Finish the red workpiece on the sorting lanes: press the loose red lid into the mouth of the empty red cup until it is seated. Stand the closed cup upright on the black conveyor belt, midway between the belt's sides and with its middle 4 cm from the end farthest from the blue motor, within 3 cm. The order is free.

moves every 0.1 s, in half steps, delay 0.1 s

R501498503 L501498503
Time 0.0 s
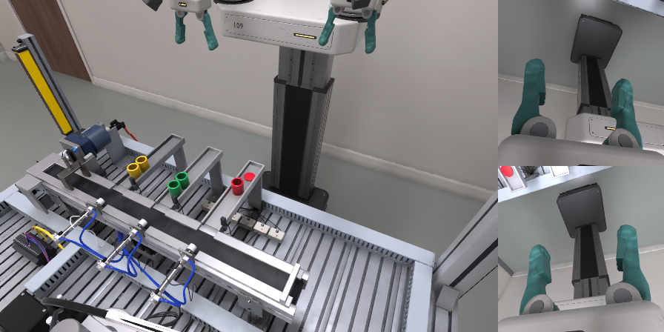C543 R470562411500600500412500547072e484469477 L545557388500600500412500547072e566466453

R501504503 L501504503
R501516503e500518500 L501516503e500518500
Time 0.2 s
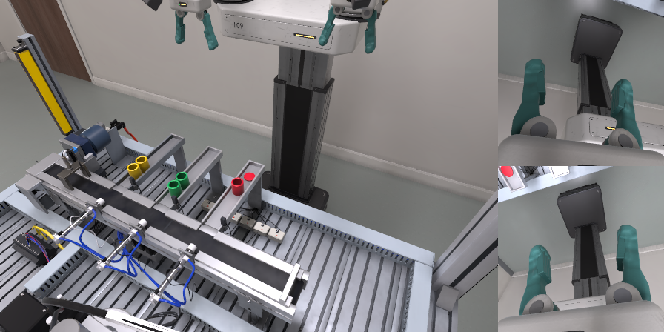C543 R470562411500600500412500547072e484469477 L545557388500600500412500547072e566466453

R501532503e499536502 L501532503e501536503
R499546502e500548500 L499546502e500548500
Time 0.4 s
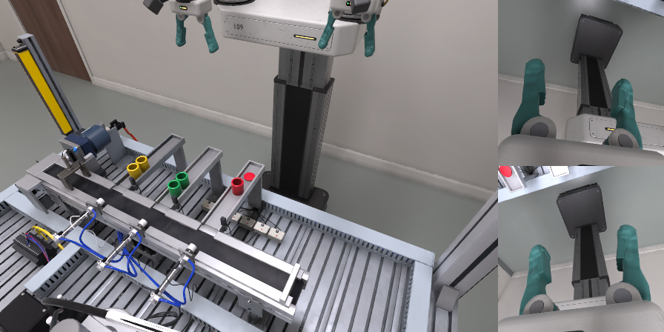C543 R470565411500600500412500547072e483470476 L545559388500600500412500547072e566467453

R499556502e500548496 L499554502e498546495
R501552503e500546496 L499552502e498544495
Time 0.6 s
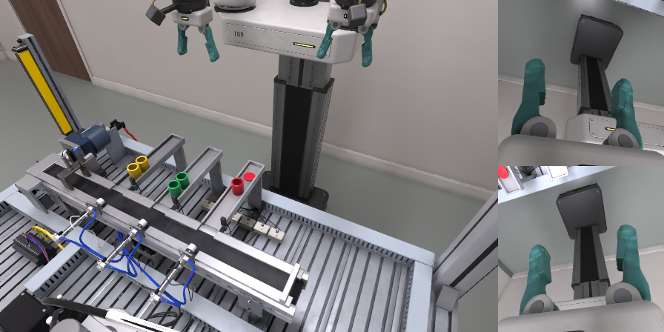C543 R470570411500600500412500547072e483475476 L545564388500600500412500547072e566472453

R501544503e500544500 L501544503e500544500
R501542503e499544502 L500542504e501544503
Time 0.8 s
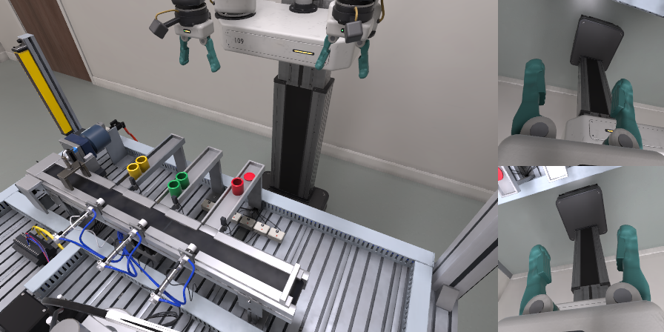C543 R470576411500600500412500547072e483480476 L545570388500600500412500547072e566476452

R500542504e499544502 L500542504e501546503
R500532504e501542507 L501532503e502544505
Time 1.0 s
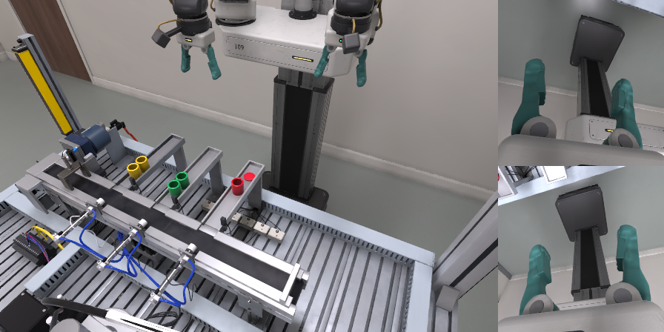C543 R470580411500600500412500547072e483484476 L545574388500600500412500547072e566481453

R501516503e501530507 L501516503e501532507
hold
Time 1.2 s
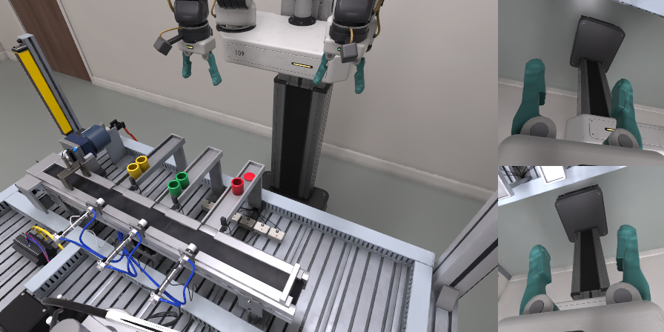C543 R470583411500600500412500547072e483489476 L545578388500600500412500547072e566486453

hold
hold
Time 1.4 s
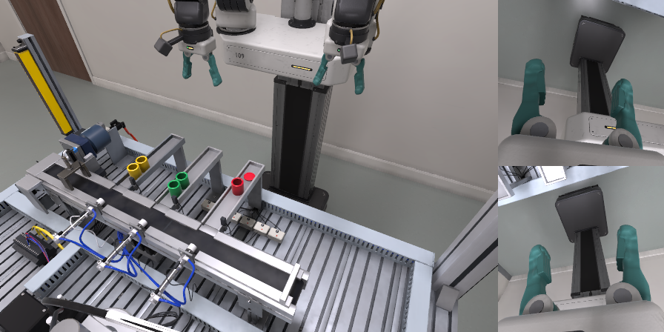C543 R470583411500600500412500547072e484490477 L545578388500600500412500547072e566487454

hold
R499500502 L490506498498516504500
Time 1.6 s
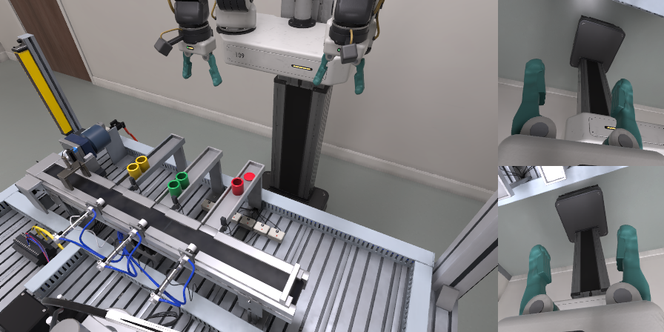C543 R470583411500600500412500547072e483490477 L545578388500600500412500547072e566487454

L476512494497532507496
L463518491496540509500
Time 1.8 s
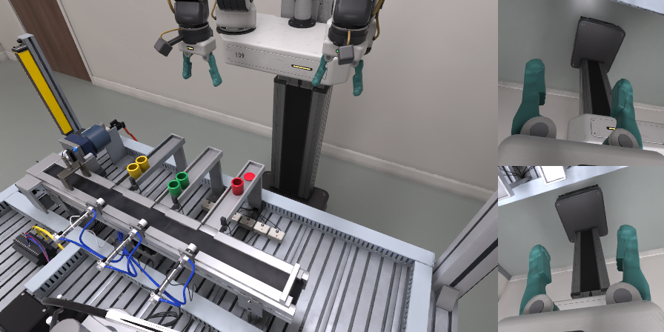C543 R470584411500600500412500547072e483490477 L543578388498600500415499553072e566487453

L455522488496540509491
L447524486498540510500
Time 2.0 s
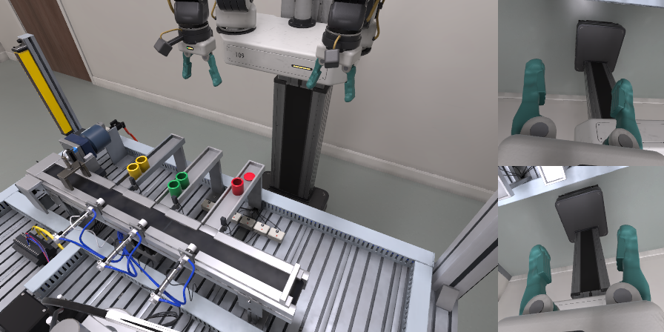C543 R470584411500600500412500547072e483490477 L539581387495600499424497565070e565487451

L443526485497540512495
L443528485495540511500
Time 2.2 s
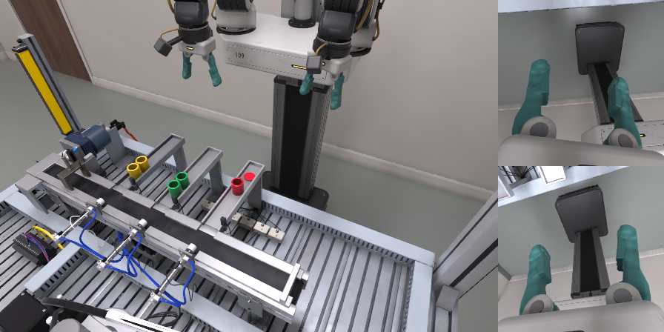C543 R470584411500600500412500547072e483490477 L534583385492600500434495575059e563488447

L445528486495538511495
L443528485496540509500
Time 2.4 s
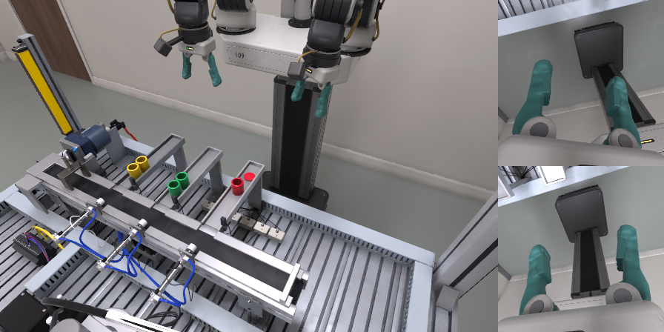C543 R470584411500600500412500547072e483490477 L528586383488599500445494583054e561489442

L442528484495540511495
L443528485495540511500
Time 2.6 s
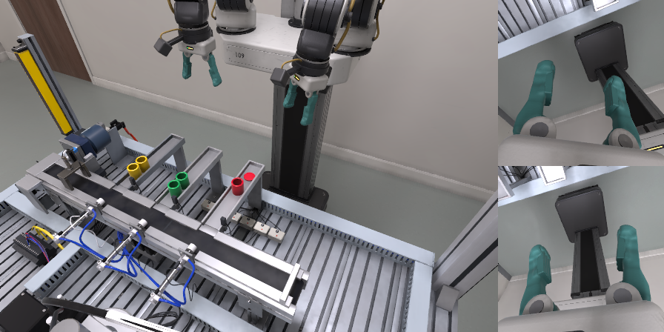C543 R470584411500600500412500547072e483490477 L522590381485599501458493590049e559490437

L445530486497540512495
L447534486498540510500
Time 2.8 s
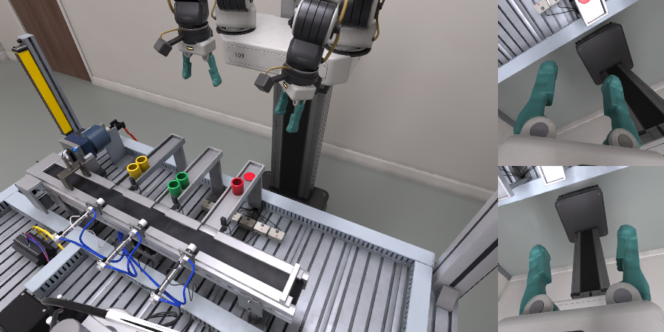C543 R470584411500600500412500547072e483490477 L516593379482598502471493595044e557491433

L447536486495540511496
L449538487495538511500
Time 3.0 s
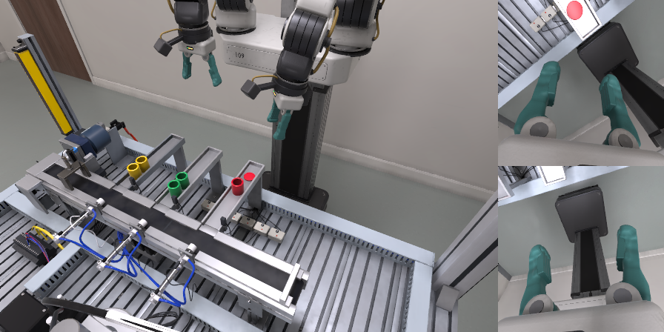C543 R470584411500600500412500547072e483490477 L511596378479598504485492599040e554494427

L453540489495538511496
L457544488495540511500
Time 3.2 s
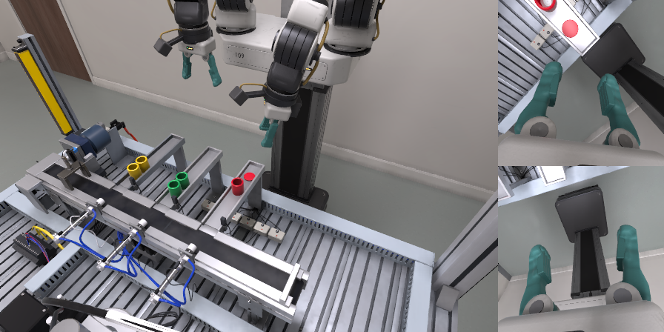C543 R470584411500600500412500547072e483490477 L505601376476597506499493600036e552497422

L459546489495540511500
L465542491498540510500
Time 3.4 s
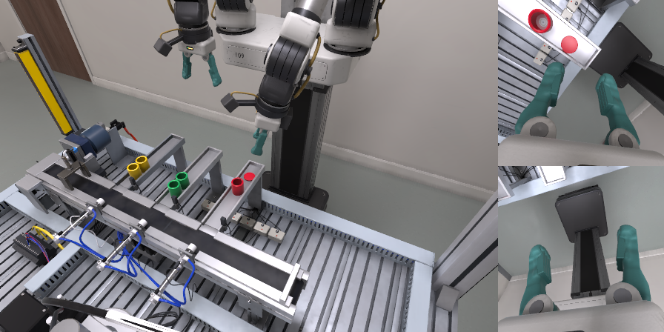C543 R470584411500600500412500547072e483490477 L501605375474596509514495599035e551501417

L473538493498540510500
L482528497495540511500
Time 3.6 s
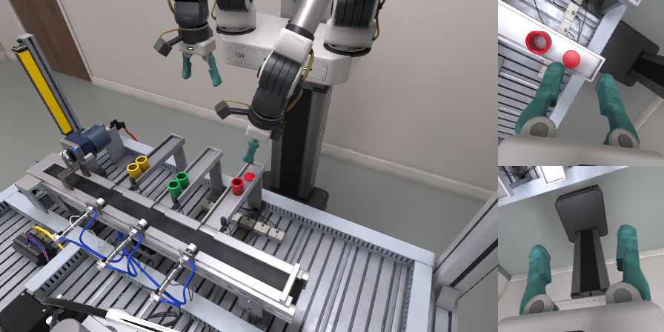C543 R470584411500600500412500547072e483490477 L497610374472595512528496596035e549505412

L489518500495536511500
L496508500497522507500
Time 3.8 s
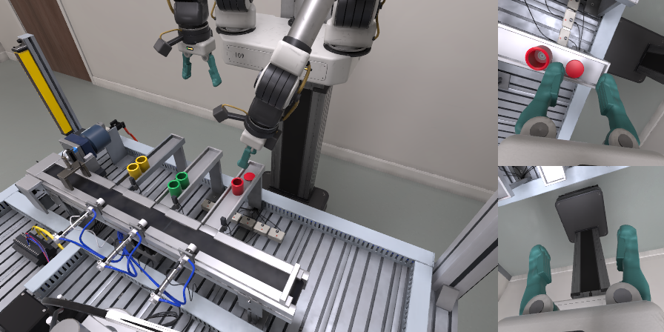C543 R470584411500600500412500547072e483490477 L496613373471594515541499591035e549508408

L499502502
hold
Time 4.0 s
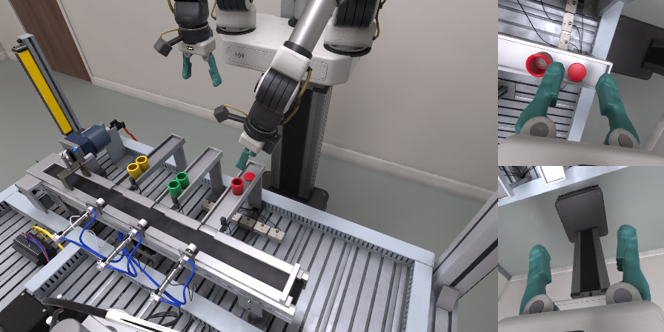C543 R470584411500600500412500547072e484490477 L495614373470594516547500588035e550510406

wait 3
L501496503
hold
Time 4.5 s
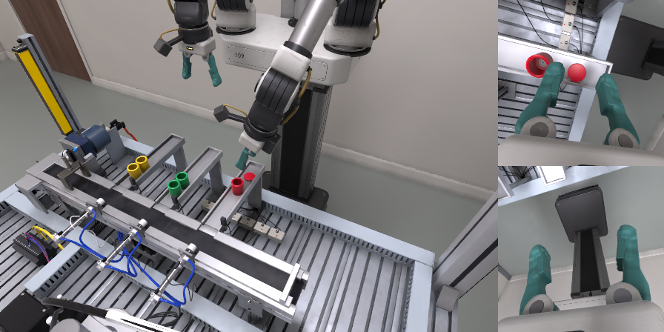C543 R470584411500600500412500547072e483490477 L495613373470594516547500588035e550510406

hold
hold
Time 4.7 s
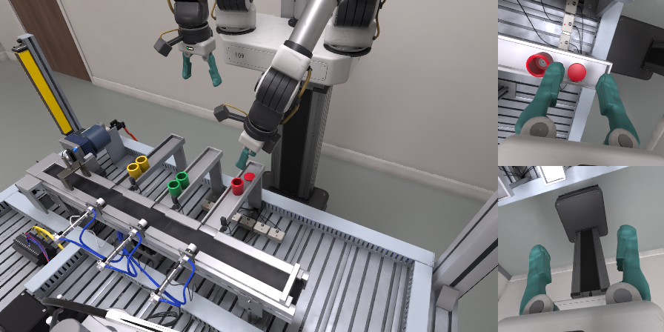C543 R470584411500600500412500547072e483490477 L495613373470594516547500588035e550510406

L504516502
L506534500
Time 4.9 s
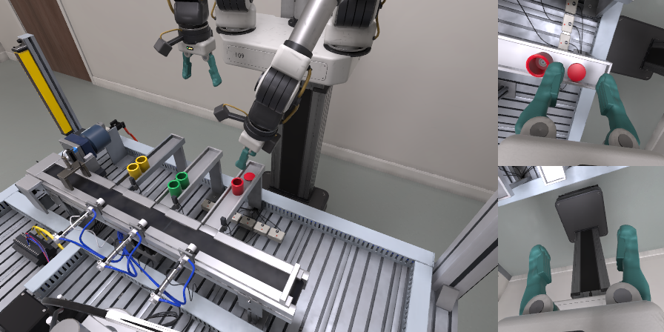C543 R470584411500600500412500547072e483490477 L495613373470594516547500588035e550510406

L504546500
L502546501
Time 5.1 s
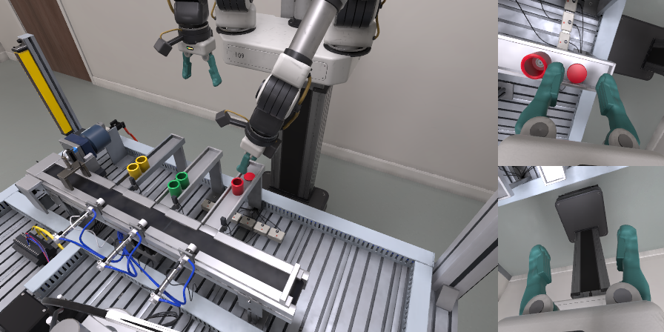C543 R470584411500600500412500547072e483490477 L496618373470594516547500588035e550512404

L501540503
L503530503
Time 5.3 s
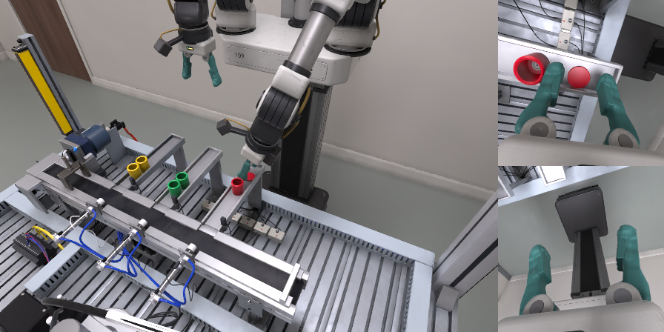C543 R470584411500600500412500547072e483490477 L496623373470594516547500588035e549515402

L501518503
L501508503
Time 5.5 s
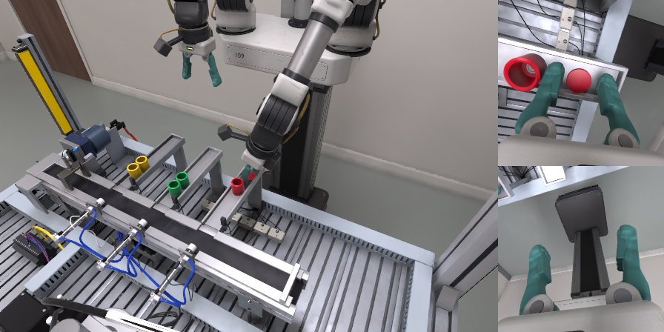C543 R470584411500600500412500547072e483490477 L496626373470594516547500588035e549517401

hold
hold
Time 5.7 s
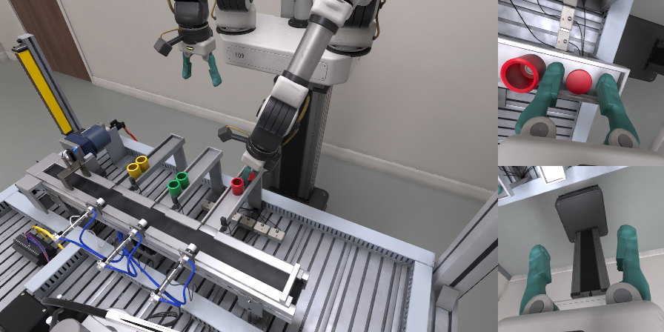C543 R470584411500600500412500547072e483490477 L496626373470594516547500588035e549518400

L501500503501500498484
hold
hold
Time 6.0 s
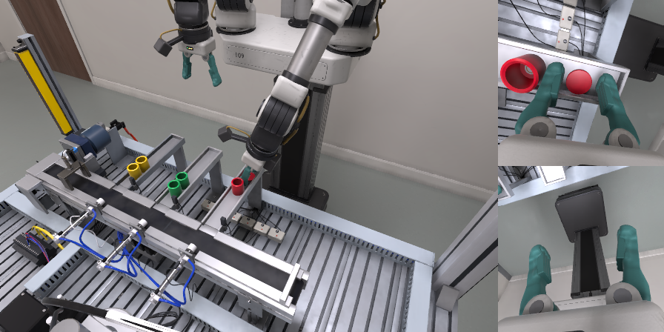C543 R470584411500600500412500547072e483490477 L496626373470594516547500588035e549518400

hold
hold
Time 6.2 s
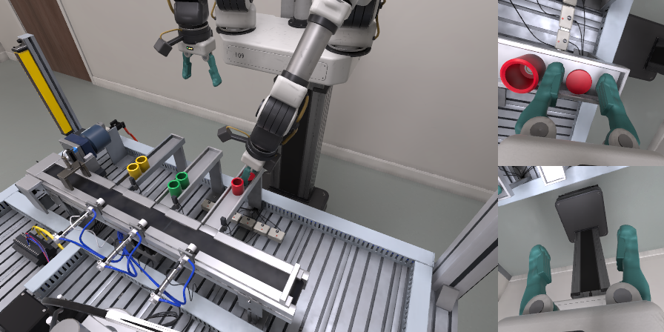C543 R470584411500600500412500547072e483490477 L496626373470594516547500588035e548518400

hold
L501500503
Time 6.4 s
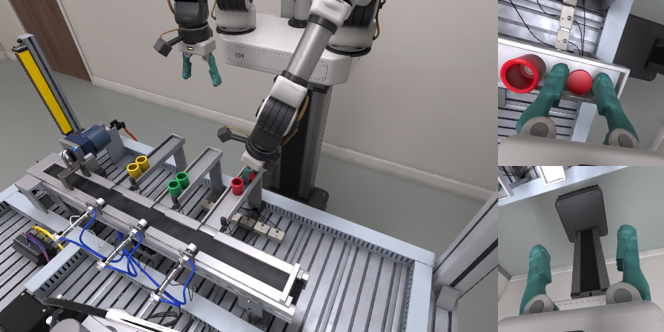C543 R470584411500600500412500547072e483490477 L496626373470594516547500588026e548518400

hold
L501500503500500500490
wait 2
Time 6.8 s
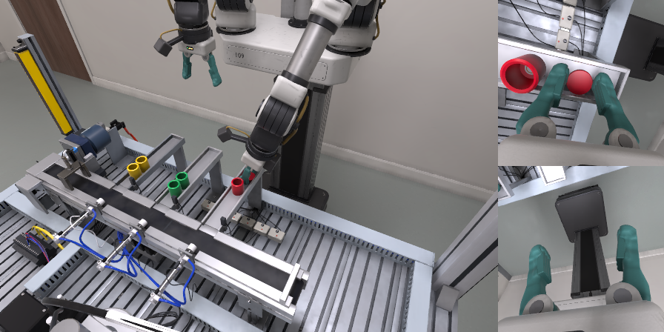C543 R470584411500600500412500547072e483490477 L496626373470594516547500588026e548518400

hold
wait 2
L501486503
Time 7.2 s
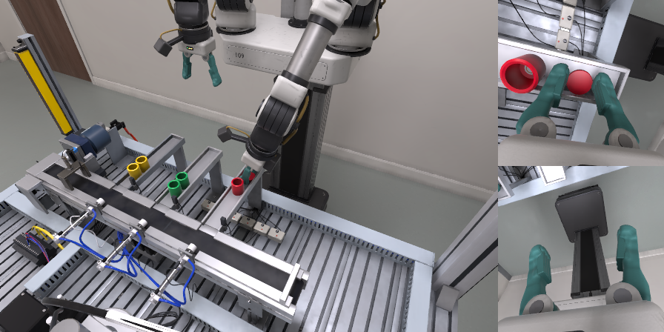C543 R470584411500600500412500547072e483490477 L496626373470594516547500588026e548518400

L501472503
L499454502
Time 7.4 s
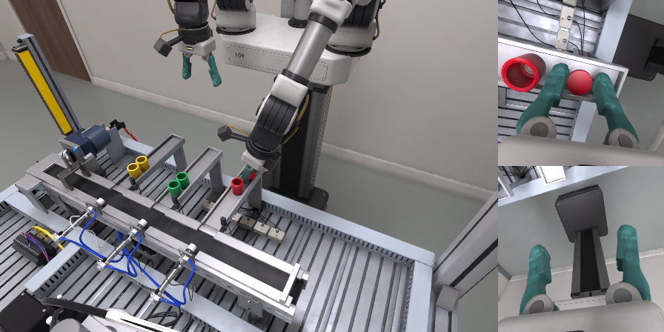C543 R470584411500600500412500547072e483490477 L496625373470594516547500588026e549517401

L498446499
L491454490496500494500
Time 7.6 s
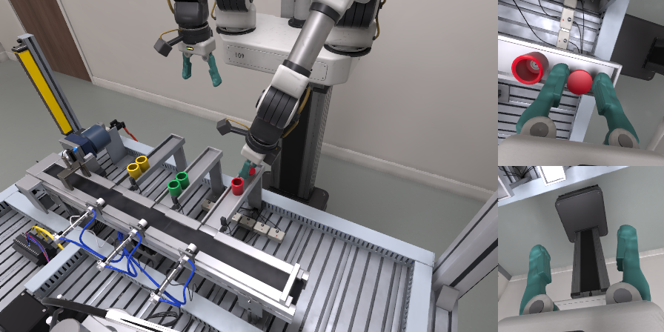C543 R470584411500600500412500547072e483490477 L496620373470594516547500588026e549515402

L485472479493500486500
L477488466490500483500
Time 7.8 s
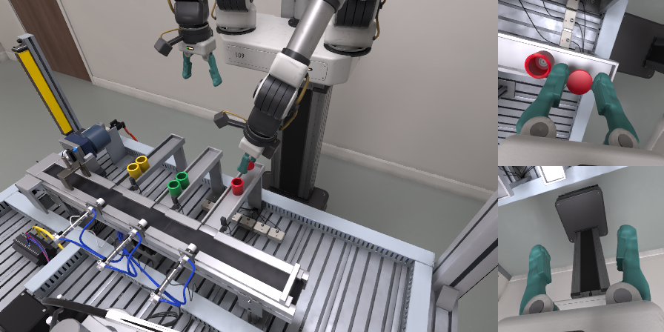C543 R470584411500600500412500547072e483490477 L495616372473595515547500588026e549512405

L474500459490500483500
L476506464490500483500
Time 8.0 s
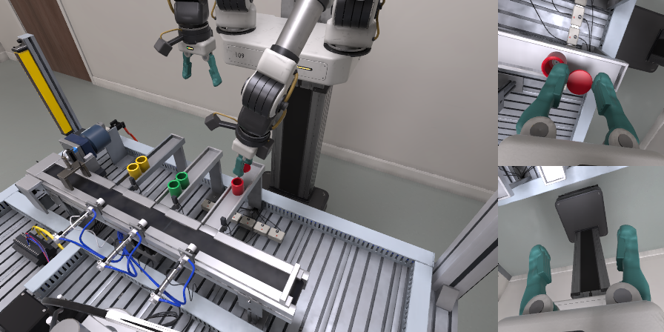C543 R470584411500600500412500547072e483490477 L493615368479597512547500588026e545513406

L483506473490500483500
L493502486492500488500
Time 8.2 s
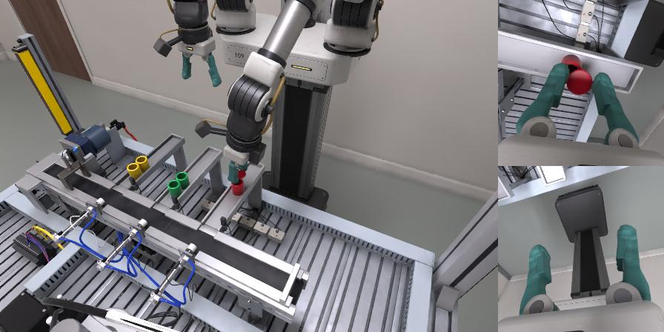C543 R470584411500600500412500547072e483490477 L490616364485598509547499588026e541516405

hold
hold
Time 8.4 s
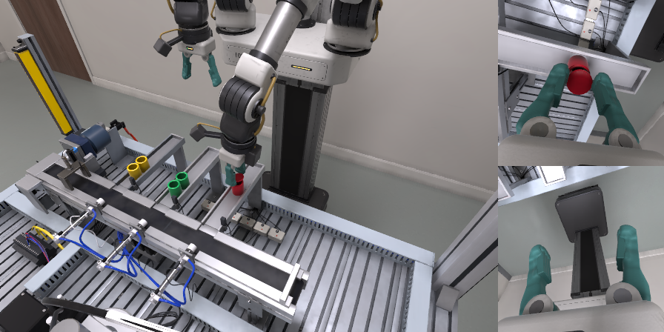C543 R470584411500600500412500547072e484490477 L490616362489599507547499588026e538517406

hold
L499498502
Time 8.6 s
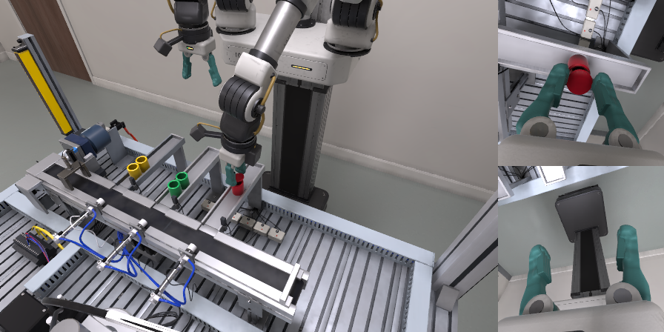C543 R470584411500600500412500547072e484490477 L490616362489599506547500588026e537517406

L499502502
L499506502
L499508502498500499500
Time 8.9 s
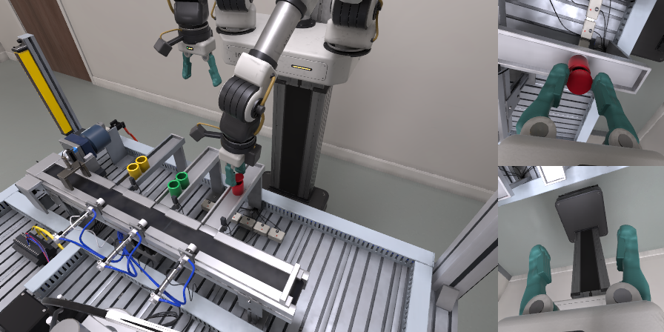C543 R470584411500600500412500547072e483490477 L490617362489599506547500588026e537517406

L499508502
L497506503
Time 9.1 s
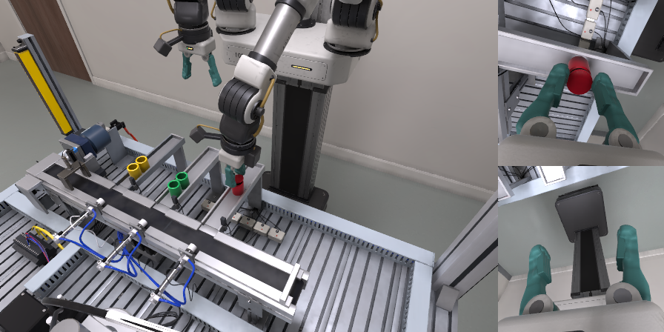C543 R470584411500600500412500547072e483490477 L489618362489599506547500588026e537518406

L497502503
L498500506503500503500
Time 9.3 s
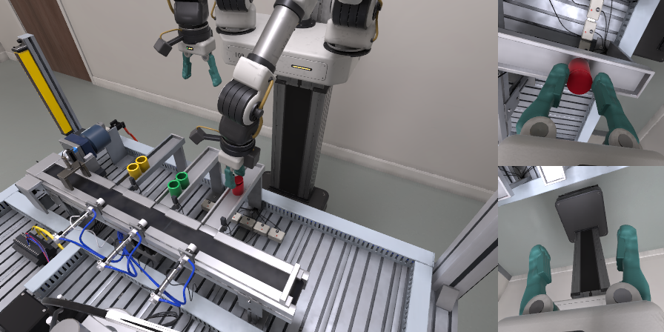C543 R470584411500600500412500547072e483490477 L489618362489599506547500588026e536518406

L500500504507500509500
L501500503507500514500
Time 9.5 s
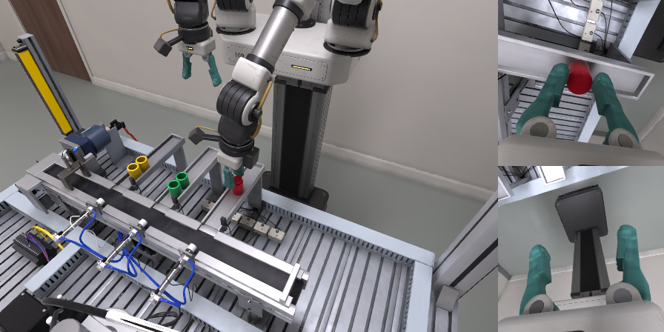C543 R470584411500600500412500547072e483490477 L489619363488599506547500588026e536519405

L502500501507500514500
L499498502507500514500
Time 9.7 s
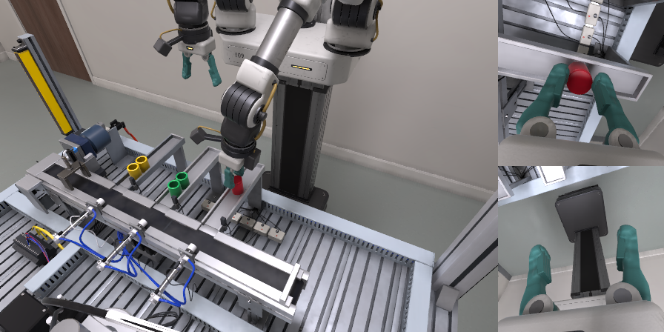C543 R470584411500600500412500547072e483490477 L488619363484598509547500588026e539519404

L499498502507500514500
L499498502506500511500
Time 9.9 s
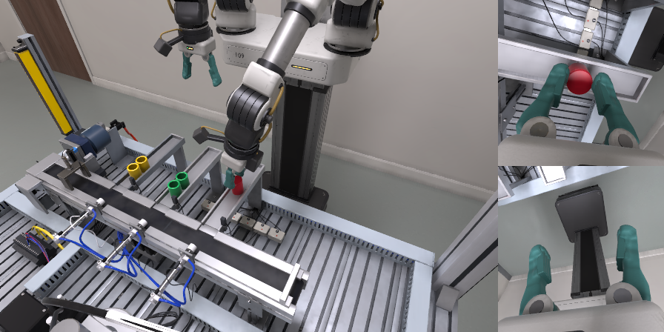C543 R470584411500600500412500547072e483490477 L488619363479597512547500588026e541519403

L501498503506500511500e510506491
L501500503505500509500
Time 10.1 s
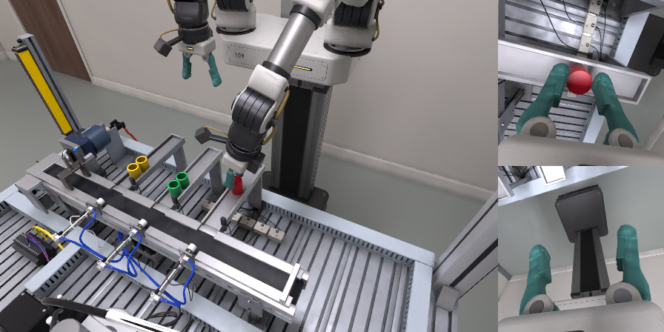C543 R470584411500600500412500547072e483490477 L488619363475596514547500588026e543520401

L502504501
L501508503
